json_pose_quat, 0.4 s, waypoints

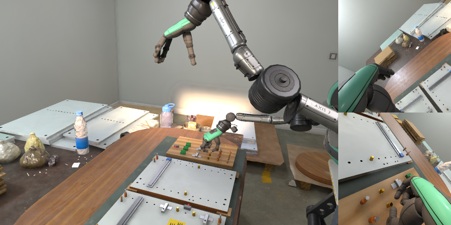R 577 -285 228, 0 0 -100, 82 58 0, 9, tips 17 30 106, 18 64 108, 7 44 74, -10 40 66, -21 39 59. L 598 143 768, 0 0 -100, -100 0 0, 96, tips 15 12 123, 21 -106 124, 4 -106 125, -13 -107 122, -28 -104 102. Base. Camera 247 919 884, 41 -85 -33, -90 -44 2
{"right": {"position": [0.577, -0.285, 0.228], "rotation": [0.002, 0.460, 0.888, -0.001], "gripper": 0.009, "thumb": [0.017, 0.030, 0.106], "index": [0.018, 0.064, 0.108], "middle": [0.007, 0.044, 0.074], "ring": [-0.010, 0.040, 0.066], "little": [-0.021, 0.039, 0.059]}, "left": {"position": [0.598, 0.143, 0.768], "rotation": [0.001, 0.708, -0.707, -0.001], "gripper": 0.096, "thumb": [0.015, 0.012, 0.123], "index": [0.021, -0.106, 0.124], "middle": [0.004, -0.106, 0.125], "ring": [-0.013, -0.107, 0.122], "little": [-0.028, -0.104, 0.102]}, "base": [0.000, 0.000, 0.000]}

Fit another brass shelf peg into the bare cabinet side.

{"right": {"position": [0.577, -0.285, 0.210], "rotation": [0.002, 0.456, 0.890, -0.001], "gripper": 0.008, "thumb": [0.017, 0.031, 0.106], "index": [0.018, 0.062, 0.108], "little": [-0.022, 0.039, 0.059]}, "left": {"position": [0.597, 0.143, 0.768]}}
